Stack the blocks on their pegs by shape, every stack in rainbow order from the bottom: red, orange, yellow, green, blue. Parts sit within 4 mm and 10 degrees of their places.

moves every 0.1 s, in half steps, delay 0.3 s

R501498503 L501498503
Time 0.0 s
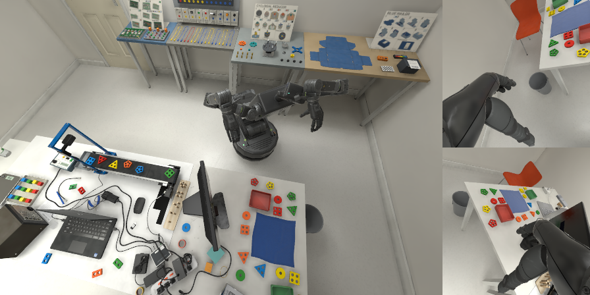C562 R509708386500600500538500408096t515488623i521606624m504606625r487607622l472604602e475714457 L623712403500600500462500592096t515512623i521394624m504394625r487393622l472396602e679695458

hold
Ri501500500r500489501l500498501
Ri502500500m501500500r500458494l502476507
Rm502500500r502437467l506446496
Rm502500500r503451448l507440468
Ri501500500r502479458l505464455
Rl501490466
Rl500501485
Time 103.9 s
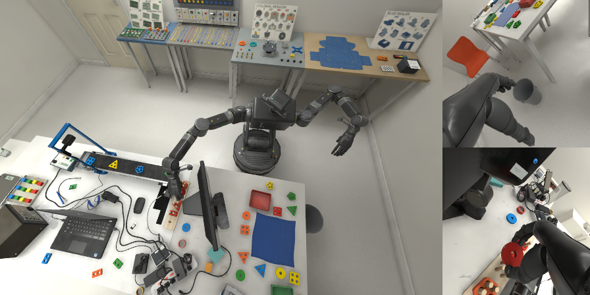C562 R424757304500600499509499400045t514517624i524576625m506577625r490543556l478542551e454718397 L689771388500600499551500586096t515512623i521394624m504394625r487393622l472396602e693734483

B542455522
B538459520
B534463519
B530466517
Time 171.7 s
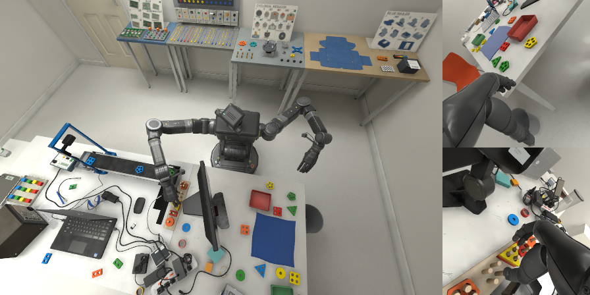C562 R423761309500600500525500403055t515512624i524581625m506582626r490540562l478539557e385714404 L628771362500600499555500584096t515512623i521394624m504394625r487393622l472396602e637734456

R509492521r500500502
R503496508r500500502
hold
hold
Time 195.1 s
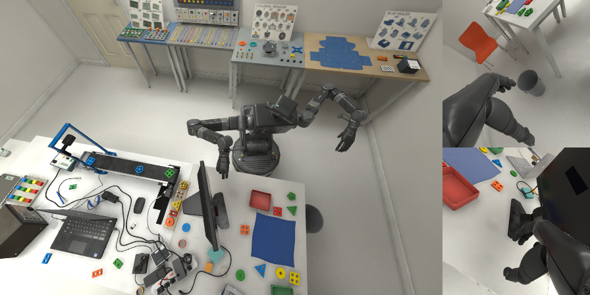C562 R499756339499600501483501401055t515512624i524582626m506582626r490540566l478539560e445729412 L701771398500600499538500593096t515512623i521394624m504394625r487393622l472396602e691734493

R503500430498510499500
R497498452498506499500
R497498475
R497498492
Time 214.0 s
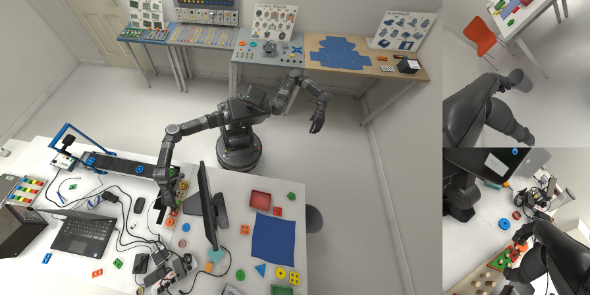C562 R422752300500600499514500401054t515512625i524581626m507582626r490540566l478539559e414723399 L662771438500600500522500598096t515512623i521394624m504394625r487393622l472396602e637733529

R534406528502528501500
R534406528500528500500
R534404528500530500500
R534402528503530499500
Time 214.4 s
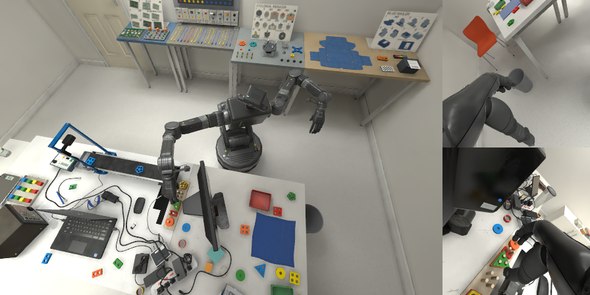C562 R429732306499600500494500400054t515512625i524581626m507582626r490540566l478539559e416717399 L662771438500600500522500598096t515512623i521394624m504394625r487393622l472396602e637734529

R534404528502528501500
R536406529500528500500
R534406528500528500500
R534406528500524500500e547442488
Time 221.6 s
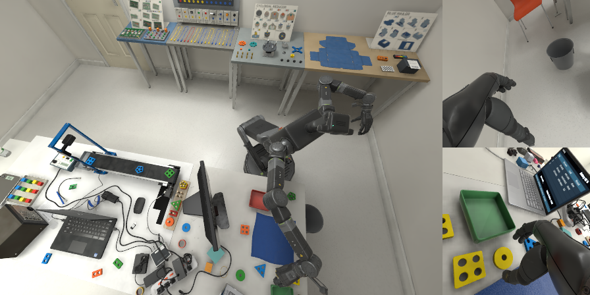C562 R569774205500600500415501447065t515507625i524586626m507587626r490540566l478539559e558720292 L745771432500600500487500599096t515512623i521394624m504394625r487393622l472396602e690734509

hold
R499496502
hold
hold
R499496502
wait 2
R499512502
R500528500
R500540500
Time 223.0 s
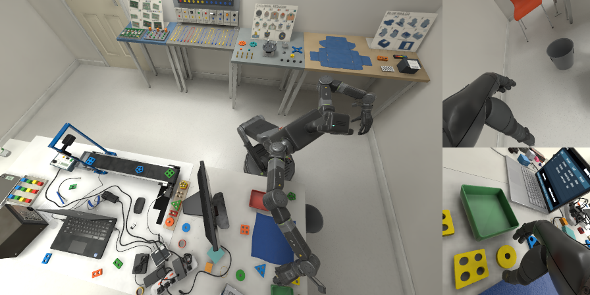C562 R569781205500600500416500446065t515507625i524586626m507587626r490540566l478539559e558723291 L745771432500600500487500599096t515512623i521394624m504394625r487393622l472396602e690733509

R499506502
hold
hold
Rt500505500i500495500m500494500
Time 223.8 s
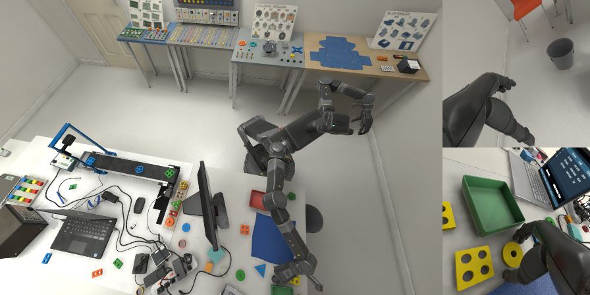C562 R569785205500600500415500447054t515512625i524581626m507581626r490540566l478539559e558724291 L745771432500600500487500599096t515512623i521394624m504394625r487393622l472396602e690733509

Rt501505499i499497499m499496498r500500499
Rt501512498i499494499m499493498r500500497l501500497
Rt501517498i499493499m500493498
Rt501516498r500500497
Rt501517497i499491499m500491498r500500497l501500498
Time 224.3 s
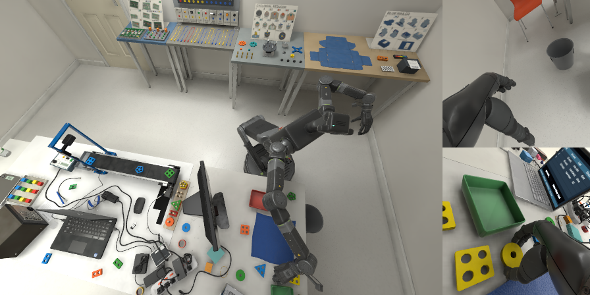C562 R569785206499600500416499447046t515514624i524575625m506575625r490540565l479539559e558724291 L745771432500600500487500599096t515512623i521394624m504394625r487393622l472396602e690733509

Rr500500497l500500498
Rr500500497l500500498
R499494502r500500497l500500498
R499482502499500497500
R496468505m500492498r500501498l500501498
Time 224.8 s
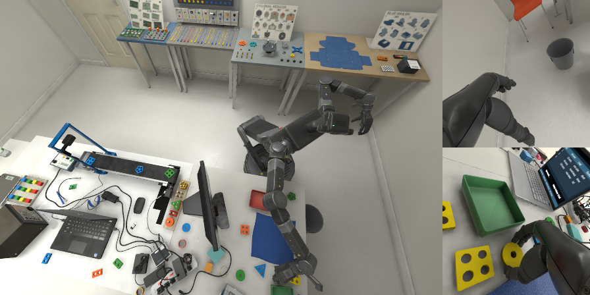C562 R569785206499600500416499447045t515515624i524575626m506575625r490540561l479539555e558724291 L745771432500600500487500599096t515512623i521394624m504394625r487393622l472396602e690733509

R477456521e460486515
R457448541
R440450556t500517497r499501499l500501499
R433452564
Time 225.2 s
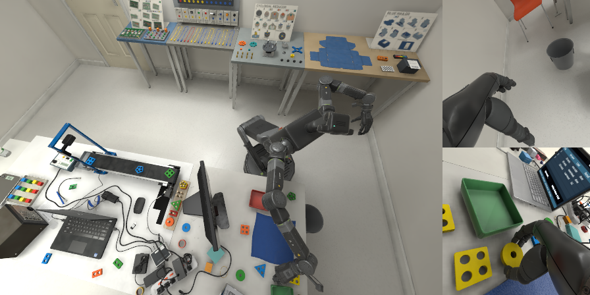C562 R569781206500600500416500446045t515515624i524575626m506575625r491540558l479540552e554722293 L745771432500600500487500599096t515512623i521394624m504394625r487393622l472396602e690734509

R427454568
R427456568r500502499l500501499
R427456568
R427458568
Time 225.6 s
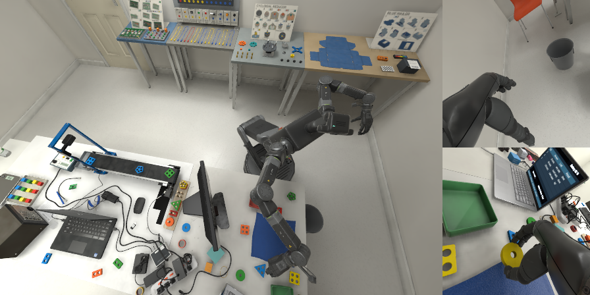C562 R555771218501600499416500447045t515515624i524575626m506575625r490541557l478541551e534720303 L745771432500600500487500599096t515512623i521394624m504394625r487393622l472396602e690734509

R432462566
R439468558
R451474545
R466480532
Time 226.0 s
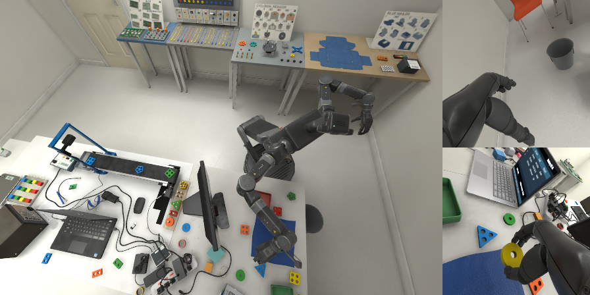C562 R540762233501600499416500446045t514515624i524575626m506575625r490543556l478542551e519728315 L745771432500600500487500599096t515512623i521394624m504394625r487393622l472396602e690734509

R483490517
hold
hold
R500498500
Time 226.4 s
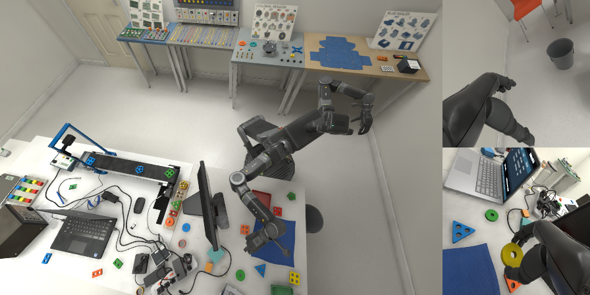C562 R531757242501600499416500446045t514515624i524575626m506575625r490543556l478542551e514736320 L745771432500600500487500599096t515512623i521394624m504394625r487393622l472396602e690734509

hold
B496505494
B490515485
B483526474
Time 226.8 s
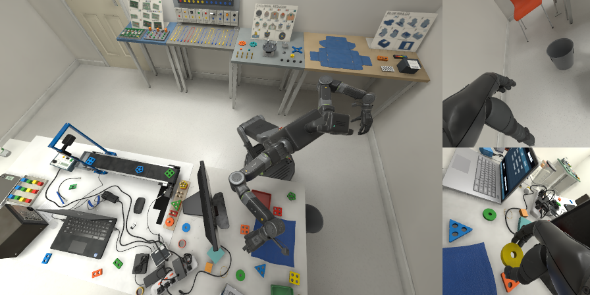C562 R530757242501600499416500446045t514515624i524575626m506575625r490543556l478542551e514735320 L745771432500600500487500599096t515512623i521394624m504394625r487393622l472396602e690734509

B476535465
B471544456
B468549451
B466553447
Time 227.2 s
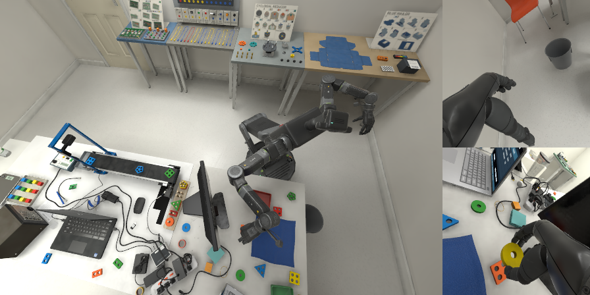C562 R523758259500600500412500453045t514515624i524575626m506575625r490543556l478542551e512735338 L750771433500600500494500600096t515512623i521394624m504394625r487393622l472396602e701734514

B465555445
B466554446
B468550449
B471544455
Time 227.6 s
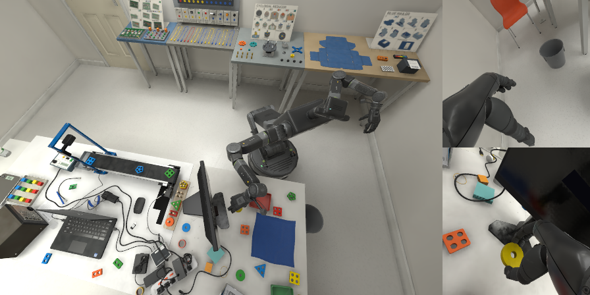C562 R511757298501600499406500467045t514515624i524575626m506575625r490543556l478542551e512735378 L762771436500600500509500600096t515512623i521394624m504394625r487393622l472396602e726734523

B476537463
B482527472
R500500496 B489516483
B495505492
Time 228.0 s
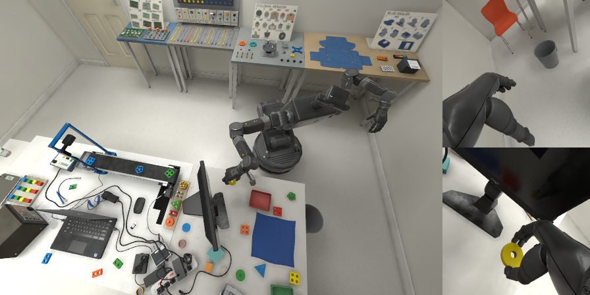C562 R505757335500600499402500480045t514515624i524575626m506575625r490543556l478542551e517736413 L773771436500600499523501597096t515512623i521394624m504394625r487393622l472396602e749734527

B498491491
B497475479
B494461464
B491450454
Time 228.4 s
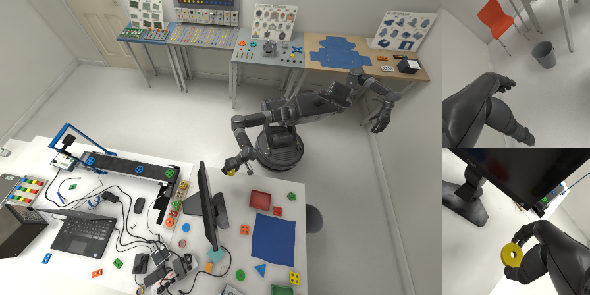C562 R503756343500600499401500484045t514515624i524575626m506575625r490543556l478542551e517735422 L775771435500600499527501596096t515512623i521394624m504394625r487393622l472396602e753734527

B490446450
R501498503500498500500 B491447451
B492453456
B494464467
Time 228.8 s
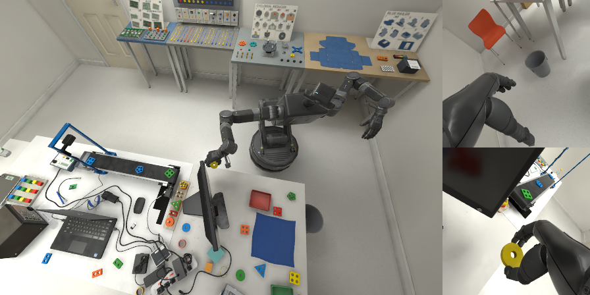C562 R466758363500600499400500496045t514515624i524575626m506575625r490543556l478542551e491735439 L747770419500600500539500592096t515512623i521394624m504394625r487393622l472396602e739734514

B496478480
B500490492
B506494501
B514488505
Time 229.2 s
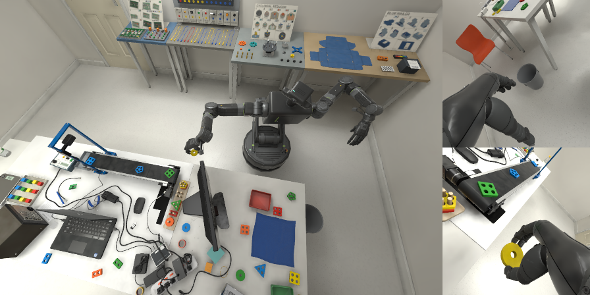C562 R438758384501600499400501506045t514515624i524575626m506575625r490543556l478542551e472735456 L724770410501600499548500588096t515512623i521394624m504394625r487393622l472396602e726734504

B522478506
B529469507
B535464509
B540459511
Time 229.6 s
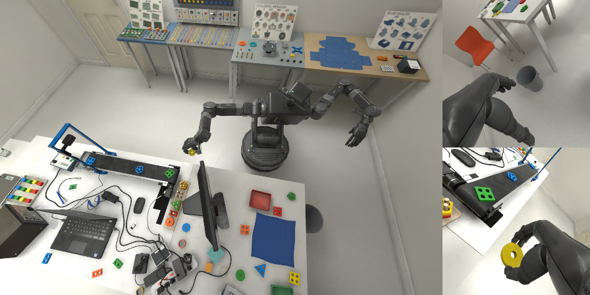C562 R436756377499600499400499505045t514515624i524575626m506575625r490543556l478542551e466735449 L721771406500600499547501588096t515512623i521394624m504394625r487393622l472396602e720734500

B544455512
R499500497 B545453512
B546453512
B546453512
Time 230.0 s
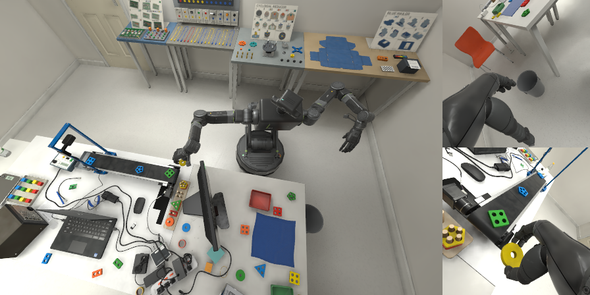C562 R420757355500600499400500502045t514515624i524575626m506575625r490543556l478542551e449735429 L704771393500600499544501590096t515512623i521394624m504394625r487393622l472396602e701734488

B544455512
B540459511
B536464510
B529471508
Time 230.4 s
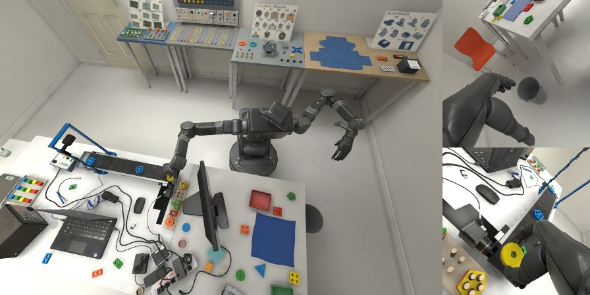C562 R401758327500600500400500498045t514515624i524575626m506575625r490543556l478542551e430735405 L683771376500600500541500591096t515512623i521394624m504394625r487393622l472396602e679734473

B522477506
B513485503
B506494501
hold
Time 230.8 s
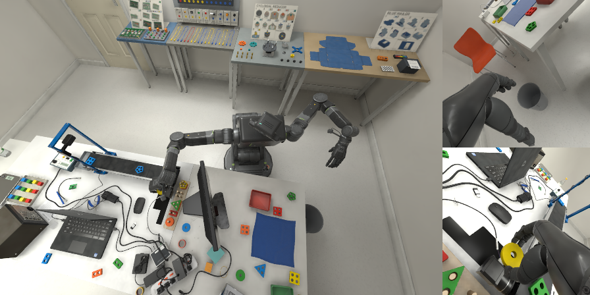C562 R392758312500600500400500496045t514515624i524575626m506575625r490543556l478542551e418735388 L674771368500600500539500592096t515512623i521394624m504394625r487393622l472396602e665734462

hold
hold
hold
hold
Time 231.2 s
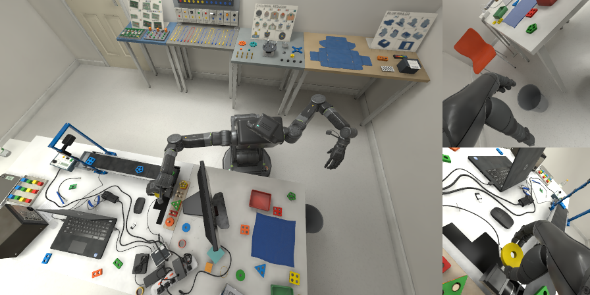C562 R392757311500600499400500496045t514515624i524575626m506575625r490543556l478542551e416735387 L673771367500600499539501592096t515512623i521394624m504394625r487393622l472396602e664734461

hold
hold
R510502480500496500500
R518506458500488500500
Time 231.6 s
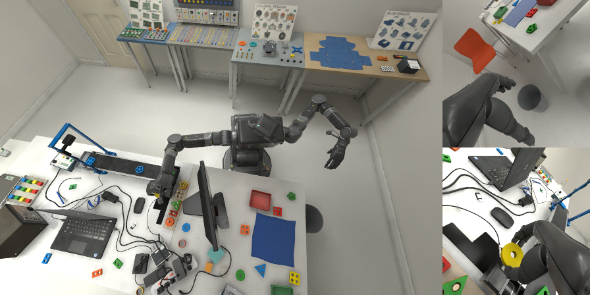C562 R391757311500600500400500496045t514515624i524575626m506575625r490543556l478542551e416735387 L673771367500600499539500592096t515512623i521394624m504394625r487393622l472396602e664734461

R525510439502480501500
R530512428500474500500
R531514424500468500500
R531516429500468500500
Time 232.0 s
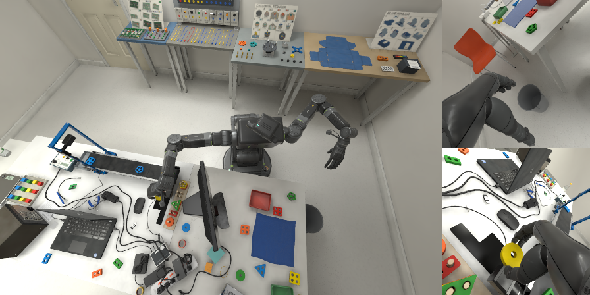C562 R394759303500600500401500488045t514515624i524575626m506575625r490543556l478542551e417730383 L673771367500600499539500592096t515512623i521394624m504394625r487393622l472396602e664734461

R530518432498468499500
R529518430497468501500
R528518432497470501500
R527518435498474499500
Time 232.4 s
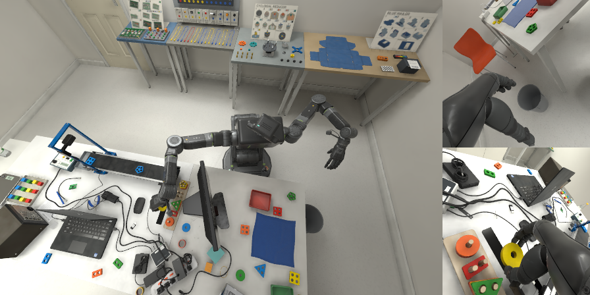C562 R401763287500600501406500465045t514515624i524575626m506575625r490543556l478542551e420723375 L673771367500600499539500592096t515512623i521394624m504394625r487393622l472396602e664734461

R522516448498482499500
R516510463498488499500
R509504482
hold
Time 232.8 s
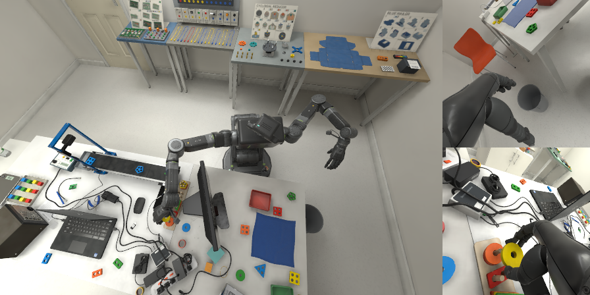C562 R406767274500600501414500449045t514515624i524575626m506575625r490543556l478542551e424719366 L673771367500600500539500592096t515512623i521394624m504394625r487393622l472396602e664734461

hold
hold
R499498502
R497502501499500502500
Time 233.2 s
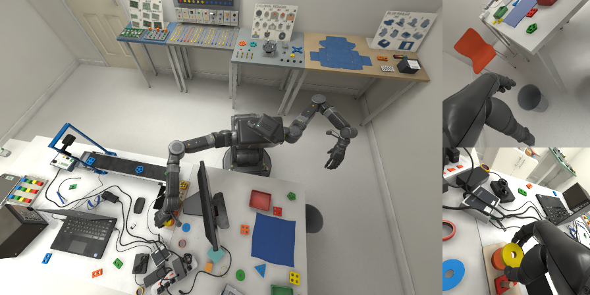C562 R407768271500600500416500446045t514515624i524575626m506575625r490543556l478542551e425719364 L673771367500600499539500592096t515512623i521394624m504394625r487393622l472396602e664734461

R497504501
R500506500t500516498i499491498m500492499
R502508501
R502508501
R499508502
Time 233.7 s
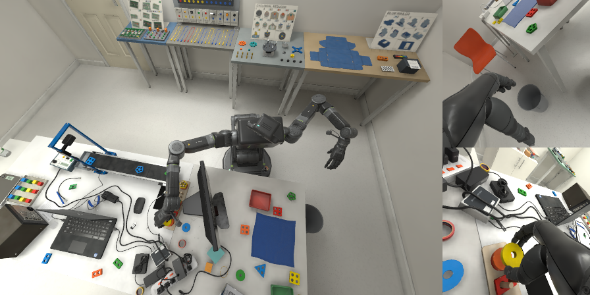C562 R407769271500600500416500446045t514515624i524575626m506575625r490543556l478542551e425719364 L673771367500600500539500592096t515512623i521394624m504394625r487393622l472396602e664734461

R499508502
R501508503
R502508501
R500508500t502518498e497510501
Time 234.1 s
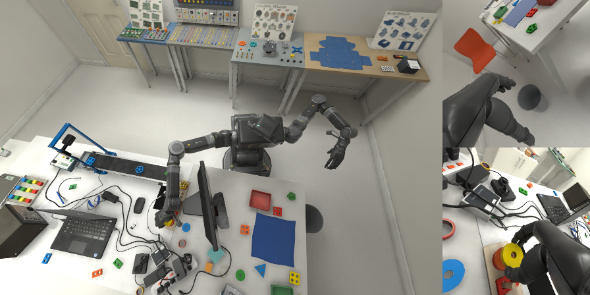C562 R407771271500600500416499446045t513514624i524574625m506575626r490543556l478542551e425720364 L673771367500600500539500592096t515512623i521394624m504394625r487393622l472396602e664734461

R500508500
R499508502
R501508503
R501508503
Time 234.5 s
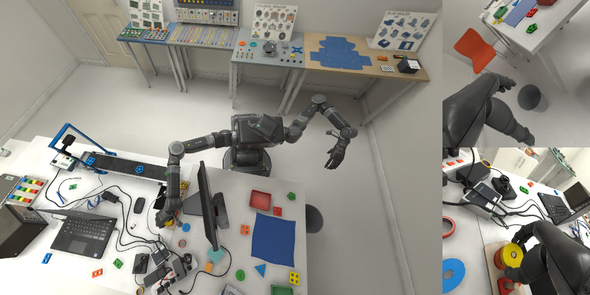C562 R407774271500600500416500446045t514514624i524574625m506575626r490543556l478542551e424721364 L673771367500600499539500592096t515512623i521394624m504394625r487393622l472396602e664733461

R500508500
R500508500
R502506501
R501504503
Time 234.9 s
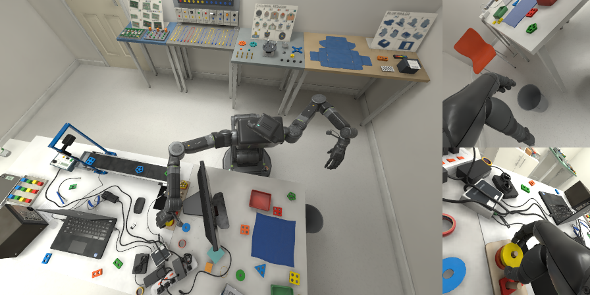C562 R407776271500600500416499446045t514514625i524574625m506575626r490543556l478542551e424722364 L673771367500600500539500592096t515512623i521394624m504394625r487393622l472396602e664733461

hold
hold
hold
Rt501508499i499496499m500496499
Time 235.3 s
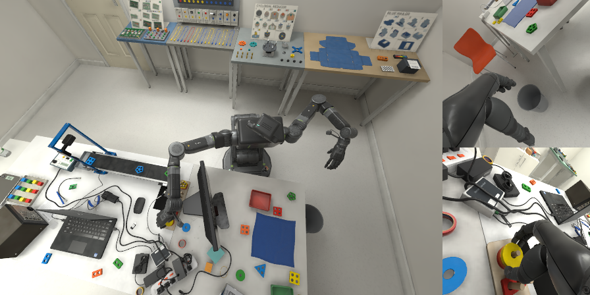C562 R407778271500600500416499446045t514514625i524574625m506575626r490543556l478542551e424722364 L673771367500600500539500592096t515512623i521394624m504394625r487393622l472396602e664733461

Rt500499500i500499500m500499500
Ri500501500m500501500
Rt500499500i500502500m500502500
R500496500t500499500i500503500m500503500
R500494500t500498500i500503500m500503500
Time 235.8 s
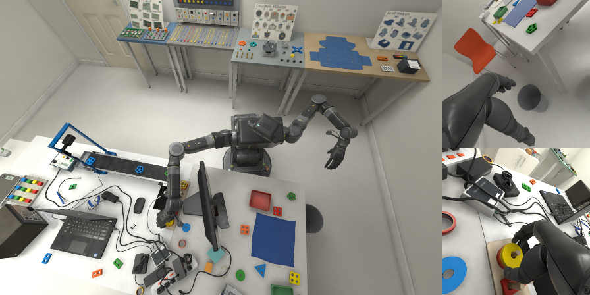C562 R407778271500600500416499446048t514512625i524575625m506575626r490543556l478542551e424722364 L673771367500600500539500592096t515512623i521394624m504394625r487393622l472396602e664733461

R502482501t500497500i500505500m500506500r500499504l500499503
R501466503t501500500m500504499
R501440503r500497504l501498506
R501416503500498500500r500499505l500499503
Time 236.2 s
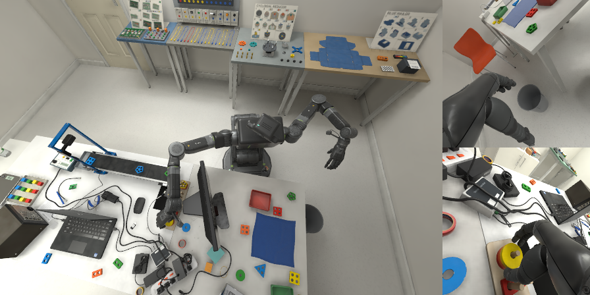C562 R407776271500600500416500446054t514510625i524579625m506580626r490543557l478542551e424722364 L673771367500600500539500592096t515512623i521394624m504394625r487393622l472396602e664733461

R505398504500494500500r500499505l501498503
R509392505500492500500r500500504l501499503
R512392507500490500500
R515392512500490500500
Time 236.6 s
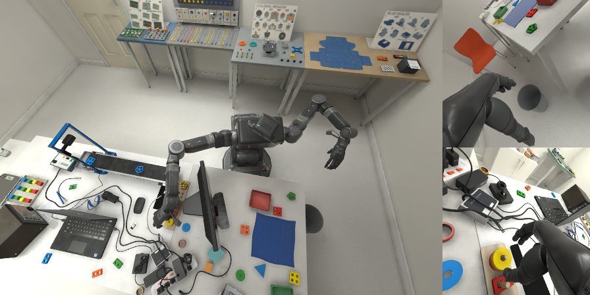C562 R407760272500600500417499445056t515511625i524582625m506582625r490540563l478539556e425717365 L673771367500600500539500592096t515512623i521394624m504394625r487393622l472396602e664733461

R520394514500490500500r500500501l500500501
R523394517500488500500e513470501
R528398521502488501500
R534400524502486501500
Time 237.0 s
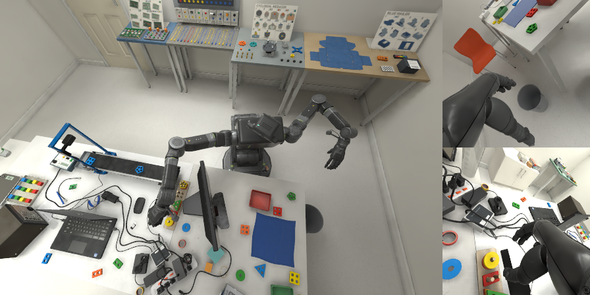C562 R410737274500600499421500439056t515511625i524582625m506582625r490540566l479539559e427709366 L673771367500600500539500592096t515512623i521394624m504394625r487393622l472396602e664733461

R539400526500486500500
R544404532500488500500
R547408533500488500500
R552410533500488500500
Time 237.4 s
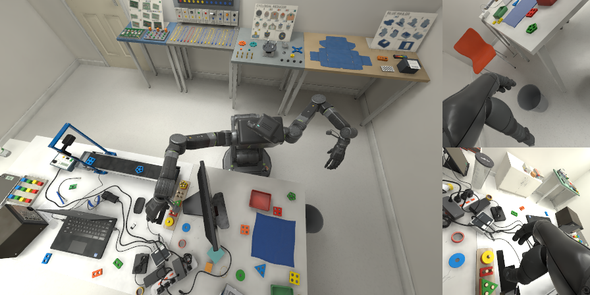C562 R417716279500600500428500431056t515511625i524582625m506582625r490540566l479539559e431702367 L673771367500600500539500592096t515512623i521394624m504394625r487393622l472396602e664734461

R556414532500488500500
R560418534500490500500
R557424526501492498500
R549430517501492498500
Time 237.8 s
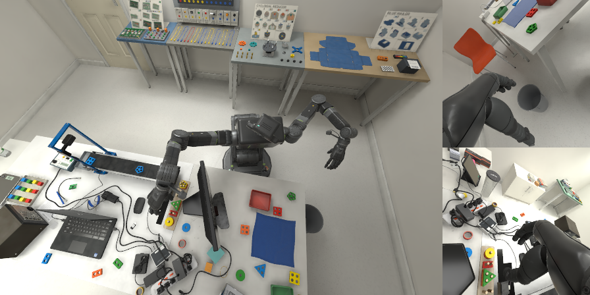C562 R428697285499600499434499425056t515511625i524582625m506582625r490540566l479539559e436693368 L673771367500600499539500592096t515512623i521394624m504394625r487393622l472396602e664734461

R533442502502494501500
R517458489
R504480489
hold
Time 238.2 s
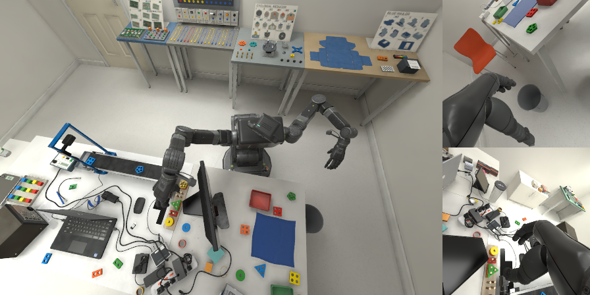C562 R439682289500600500438500421056t515511625i524582625m506582625r490540566l479539559e444684367 L673771367500600499539500592096t515512623i521394624m504394625r487393622l472396602e664734461

hold
R499498502
B500501501
B498509508
